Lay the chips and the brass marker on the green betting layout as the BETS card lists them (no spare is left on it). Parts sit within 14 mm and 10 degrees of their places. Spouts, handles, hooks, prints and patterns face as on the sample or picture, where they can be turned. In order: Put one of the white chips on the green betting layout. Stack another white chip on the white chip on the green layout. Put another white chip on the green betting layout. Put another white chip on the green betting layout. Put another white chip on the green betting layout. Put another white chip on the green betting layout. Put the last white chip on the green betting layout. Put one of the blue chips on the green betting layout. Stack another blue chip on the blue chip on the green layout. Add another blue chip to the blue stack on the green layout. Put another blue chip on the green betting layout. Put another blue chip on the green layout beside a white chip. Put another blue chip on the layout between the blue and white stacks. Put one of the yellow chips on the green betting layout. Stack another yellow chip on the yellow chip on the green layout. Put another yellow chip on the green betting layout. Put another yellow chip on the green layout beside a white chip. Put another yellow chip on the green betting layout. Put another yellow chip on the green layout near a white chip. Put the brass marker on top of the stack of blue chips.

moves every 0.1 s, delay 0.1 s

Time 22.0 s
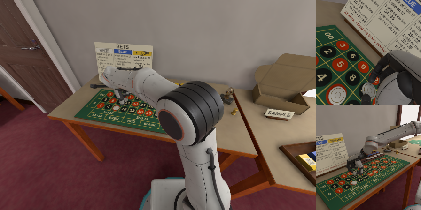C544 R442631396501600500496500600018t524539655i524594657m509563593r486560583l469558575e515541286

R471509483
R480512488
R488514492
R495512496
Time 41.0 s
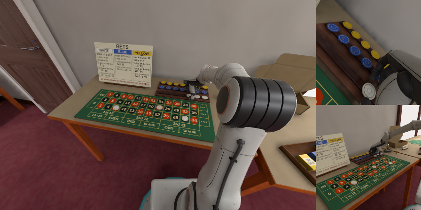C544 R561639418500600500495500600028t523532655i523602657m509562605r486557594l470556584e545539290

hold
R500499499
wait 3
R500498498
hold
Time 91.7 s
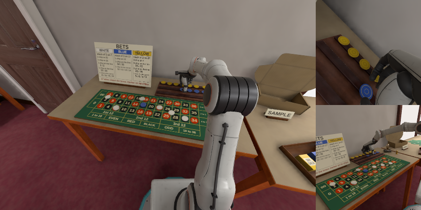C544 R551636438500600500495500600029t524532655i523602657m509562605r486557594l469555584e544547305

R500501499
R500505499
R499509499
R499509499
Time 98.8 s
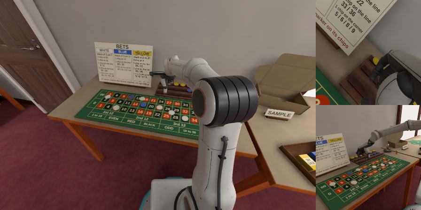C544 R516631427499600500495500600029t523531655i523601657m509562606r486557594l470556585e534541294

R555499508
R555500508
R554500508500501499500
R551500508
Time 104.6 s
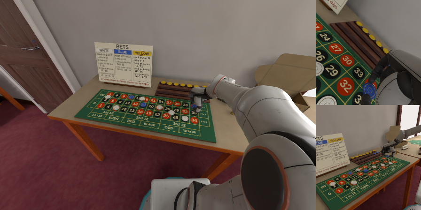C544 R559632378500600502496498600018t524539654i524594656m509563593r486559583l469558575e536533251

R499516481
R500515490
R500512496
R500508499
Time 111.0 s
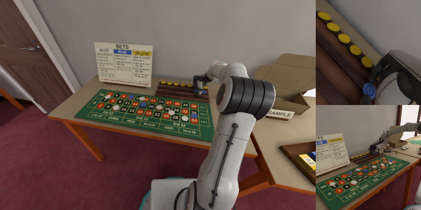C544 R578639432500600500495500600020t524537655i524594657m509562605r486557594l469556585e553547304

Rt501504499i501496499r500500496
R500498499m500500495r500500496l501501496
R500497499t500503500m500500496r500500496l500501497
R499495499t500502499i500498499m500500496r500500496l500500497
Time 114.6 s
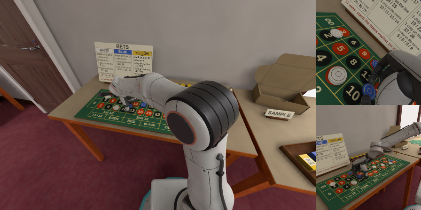C544 R451640392500600500495500600019t523537655i524592657m509563594r486559583l469558576e519539283

Ri501497499
hold
hold
hold
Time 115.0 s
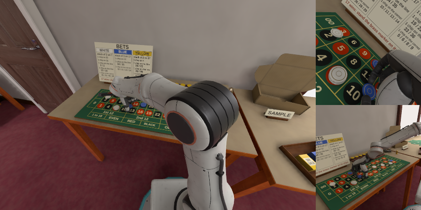C544 R451640392500600500495500600019t523537655i525592657m509563596r486559585l469557577e519539283

R502499500
Rr500499501l501500501
R502498500
hold
hold
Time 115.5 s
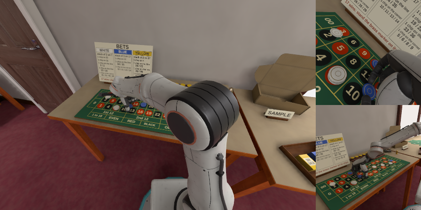C544 R452640392500600500495500600019t523537655i525592657m509563596r486559586l470557578e519539283

hold
R501500499t500501500i500499500
Rt500499500i500499500
Ri500501500
R501497499t500498500i500502500
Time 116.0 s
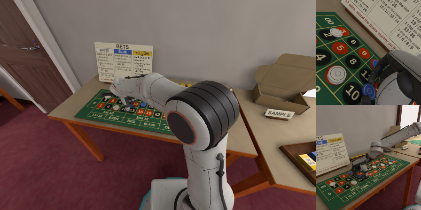C544 R452641392500600500495500600019t523537655i525592657m509563596r486558586l470557578e519539283

R501493499t500497500i500503500
R502488500t499496500i499506500m500500502r500500502l500500501
R508483504t500495502i499508500m500499505r500500503l500499503
R517480510t500498501i499506500m500499507r500498504l500498504
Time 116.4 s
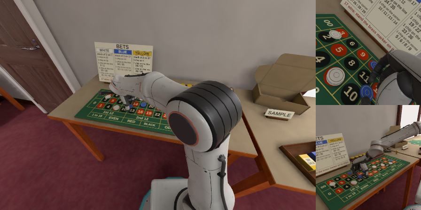C544 R452637392500600500495500600026t523533655i524597657m509563597r486558587l470557578e519539282

R528482517t500499500m500500506r500498504l501498504
R536486523m500500504r500500503l500500502
R541492527r500500503l500500502
R544495530m500500501l500500502
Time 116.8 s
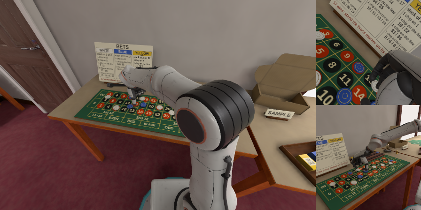C544 R464631400500600499495501600029t523531655i524602657m509562605r486557592l469555583e523538282

R544498532
R543499533
R542500533
R542499534
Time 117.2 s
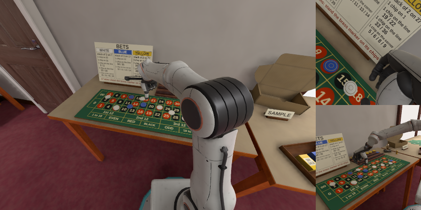C544 R483630414500600499495501600029t523531655i524602657m509562605r486557593l469555585e526539287

R540498535
R539498536
R539499537
R539499538502501499500
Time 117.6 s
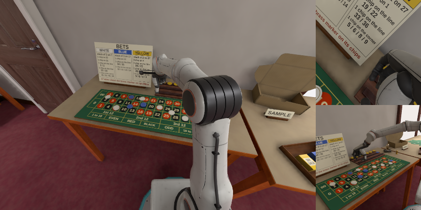C544 R500630430499600499495501600029t523531655i524602657m509562605r486557593l469555585e529543297

R537499538
R535499539
R533501538501500500500
R531502537
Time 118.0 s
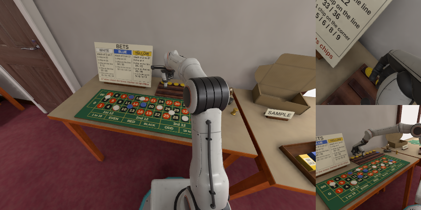C544 R516630447500600499495501600029t523531655i524602657m509562605r486557593l469555585e532550310

R525505531
R519508523
R511509513
R504508506
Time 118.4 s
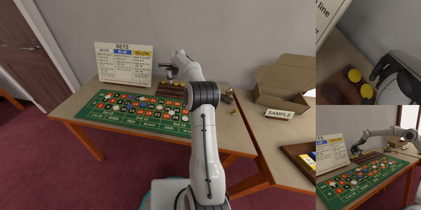C544 R526634459500600499495501600029t523531655i524602657m509562605r486557593l469555585e536561322

R500505501
hold
hold
hold
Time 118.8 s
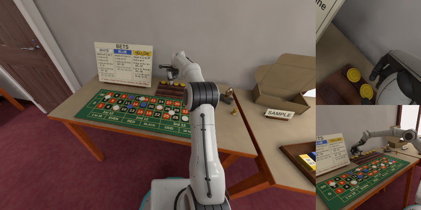C544 R527636460500600500495500600029t523531655i524602657m509562605r486557593l469555585e536563324

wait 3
R500499499
hold
hold
R500504499
R500509499
R500509499
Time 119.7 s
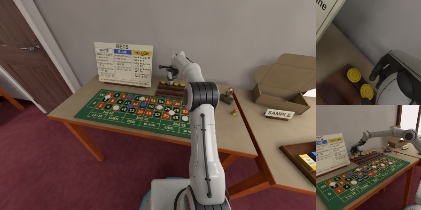C544 R526636460500600500495500600029t523531655i524602657m509562605r486557593l469555585e536563324

R500505499
hold
hold
hold
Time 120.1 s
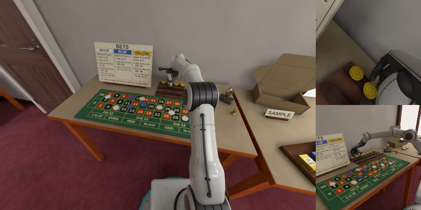C544 R526640460500600500495500600029t523531655i524602657m509562605r486557593l469555585e536563324

Rt501506499i500494499
Rt502511499i501489499
Rt500502500i500498499l501500499
Rt500503499i500497499m500500496r500501497l501501497
Rt500502499r500500496l501501496
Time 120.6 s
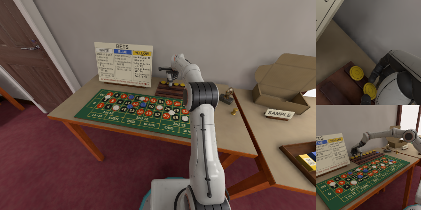C544 R526639460500600500495500600019t524538655i524595656m509562605r486557593l470555584e536563324

Rm500500495r500500496l501501496
Rm500500495r500500496l500501496
Rt500501500r499501496
Ri500498500m500500497
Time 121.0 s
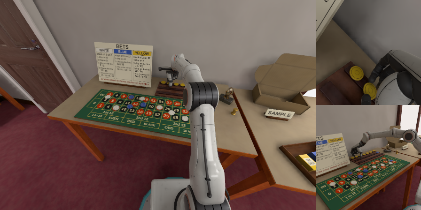C544 R526639460500600500495500600018t524539654i524595656m509562599r486557588l470556579e536563324

R500498499r499501499
R500497499
R501496499
R501494498
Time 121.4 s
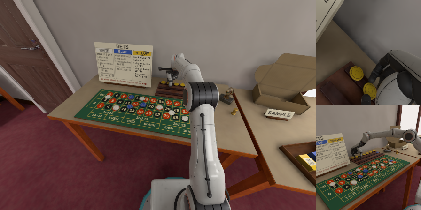C544 R526639460500600500495500600018t524539654i524594656m509562596r486558586l470557578e536563324

R501490497
R500486492
R499483483
R497484470
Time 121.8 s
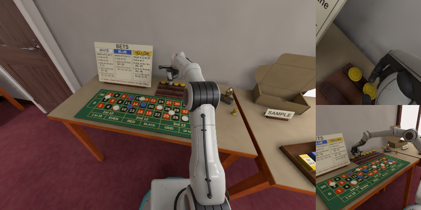C544 R526636459500600500495500600018t524539654i524594656m509562596r486558586l469557578e536561322

R496487459
R496492451
R496496446
R495499444
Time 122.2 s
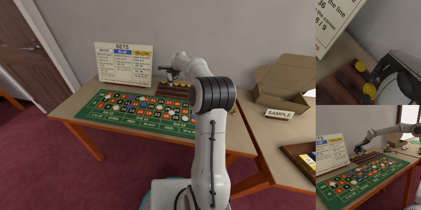C544 R525630443500600501495499600018t524539654i524594656m509562596r486558586l469557578e536548307

R495500443t500503500i500497499
R495501445m500500499r500501499l501500499
R496504449m500501498r500501498l500501498
R496508455r500501497
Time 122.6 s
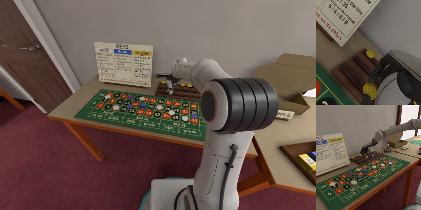C544 R522630419500600502495498600018t524539655i524594656m509562596r486558586l470557578e536538286

R497512462t500504499i501496499m500501498r500501498
R498515472l501500499
R499516484
R500514492t500503499i500497499
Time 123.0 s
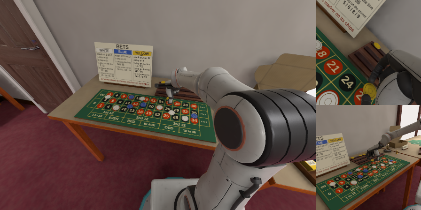C544 R521635403500600501495499600018t524539655i524594657m509563593r486559583l469558576e537534273

R500510497t500502499m500499501r500500501l501500501
R500505500m500499502
Rm500499502r500500502l500499502
Rm500500502
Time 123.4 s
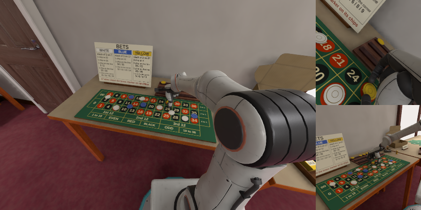C544 R520640401500600500495500600018t524539655i524594657m509562594r486559584l470558576e537534273

R501499499
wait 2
Ri500498499
R500500499t500501500i500499500
Rt500499500i500501500
R500498499t500498500i500502500
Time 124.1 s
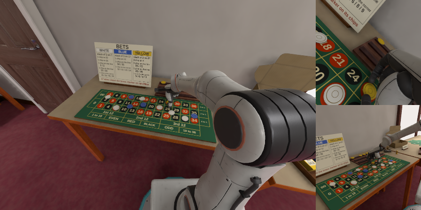C544 R520640401500600500495500600018t524539655i524594657m509562596r486559585l469557577e537534273

R501494500t500497500i500502500
R501489501t499495500i499505500m500500502r500499502l500500501
R503484506t499494500i499506500m500499505r500500503l500500502
R506481514m500499507r500501504l500500502
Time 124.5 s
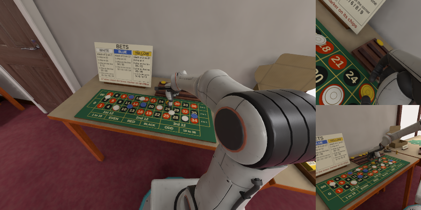C544 R520637402500600500495500600024t523535655i524598657m509562597r486558586l469557578e537534273

R510483525m500500506r500500503l500500502
R513487534r500500503l501500502
R515492541m500500502r500500503l501500502
R516495544r500499502l500500502
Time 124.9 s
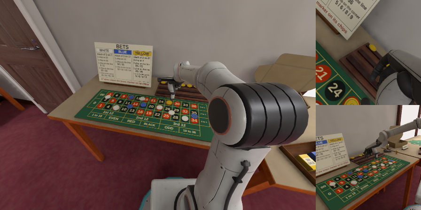C544 R525631414500600499495501600029t523531655i523602657m509562604r486559591l469557581e537536280

R516498544m500500501r500499502l500500502
R516498545l500499502
R517499545r500499501
R517499545l501499501
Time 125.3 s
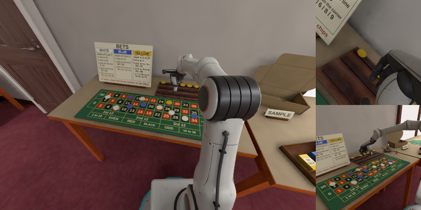C544 R532630433500600499495501600029t523531655i523602657m509562605r486558593l469556583e538542298

R516501543
R514503539
R511506532
R509508525
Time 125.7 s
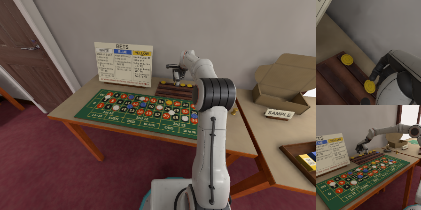C544 R538632451500600498495501600029t523531655i523602657m509562605r486557594l470556584e540554314

R506509515
R503508506
hold
R500500499
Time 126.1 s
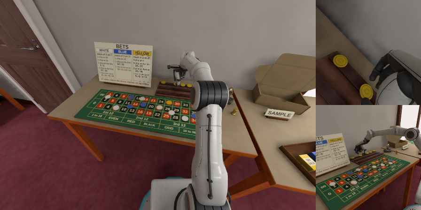C544 R540636457500600499495501600029t523531655i523602657m509562605r486557594l470556584e541560321

hold
hold
R500505499
R500510499
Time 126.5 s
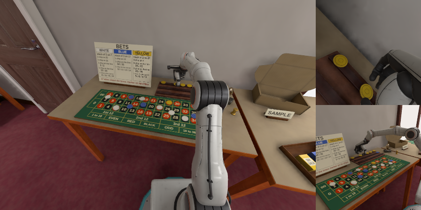C544 R540636457500600500495500600029t523531655i523602657m509562605r486557594l470556584e541560321

R500510499
R500505500
hold
hold
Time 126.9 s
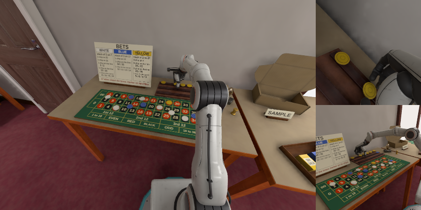C544 R540640457500600500495500600029t523531655i523602657m509562605r486557594l470556584e541560322

hold
Rt501506500i501495500
Rt501511500i501489500
R501499499t500502499i500498499m500500499
Rt500503499i500497499m500500496r500500496l500500497
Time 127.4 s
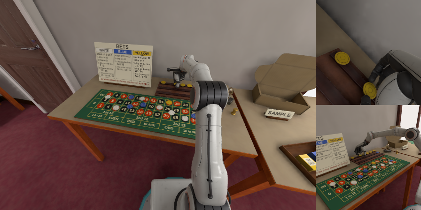C544 R540640457500600500495500600019t524538655i524595657m509562605r486557594l470556584e541560322

Ri500498498m500499495l501500496
Rt501503499m500500495r500500496l501501496
Rt501503499m500500495r500500496l501501496
Ri500498500m500500496r500500496
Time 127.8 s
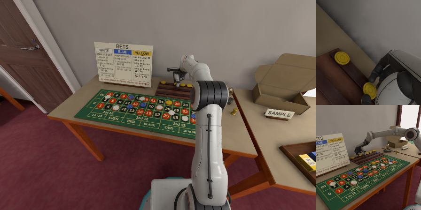C544 R540640457500600500495500600018t524539654i524594656m509562599r486557589l470556580e541560322

Rt500502500m500500496r500501496l500501497
R500498499i500497499m500501496r499501497l500501497
R500497499t500502500
R500497499r499502498
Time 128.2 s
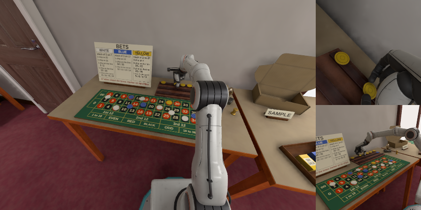C544 R540639457500600500495500600018t524539654i524594656m509562594r486558584l470558576e541560322

R500494498t500503499
R500490497
R498486492
R495484484
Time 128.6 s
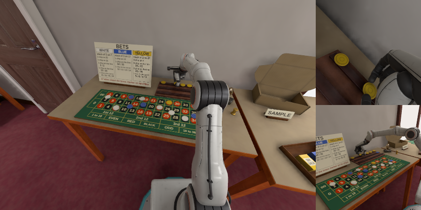C544 R540636457500600500495500600018t524539654i524594656m509563593r486559583l470558575e541559321

R491484473
R487486462
R485492453
R483496449
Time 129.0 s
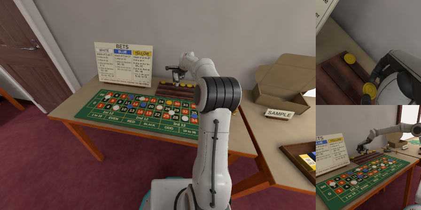C544 R536631444500600501495499600018t524539654i524594656m509563593r486559583l470558575e540550310

R482499448
R483500448
R483501449
R484503451
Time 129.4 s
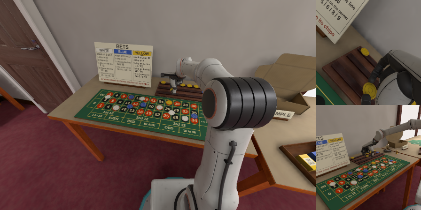C544 R528630422500600502495498600018t524539654i524594656m509563593r486559583l470558575e538539290

R485506456
R488510464
R491513474
R495515483
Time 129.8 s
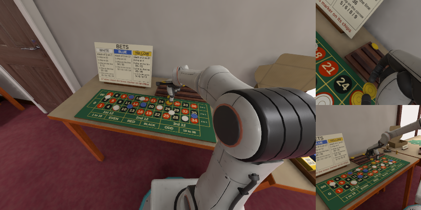C544 R522634405500600501495499600018t524539654i524594656m509563593r486559583l470558575e537535275

R498513491
R499509497
R500505499
hold
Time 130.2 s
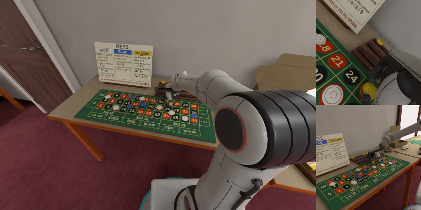C544 R521639401500600500495500600018t524539654i524594656m509563593r486559583l470558575e537534273

hold
R500499499
hold
Rt500501500i500498500
R501500500t499500500i500499500l500500501
Rt500499500i500501500l500500501
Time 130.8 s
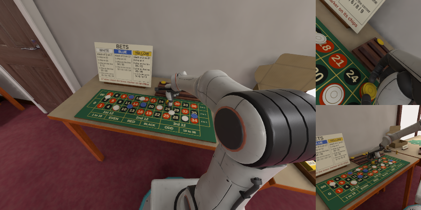C544 R521639401500600500495500600018t524539654i524594656m509563593r486559583l469558575e537534273

Rt500498500i500502500l501500500
R500496499t500497500i500503500l501500499
R500491499t500496500i500504500m500500501r500499501l501500500
R503486504t499494500i499505500m500499506r500499503l500499502
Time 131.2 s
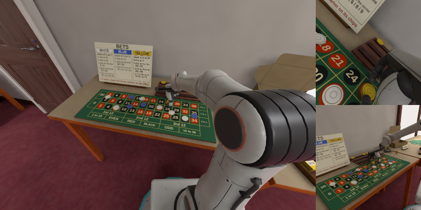C544 R521639401500600500495500600021t524537654i524597656m509563593r486559583l469558575e537534273

R508483511m500500508
R514484520m500500508r500500503l501497505
R519486529t500499501i500501501m500500506r500500503
R523492535r500500503l501498504
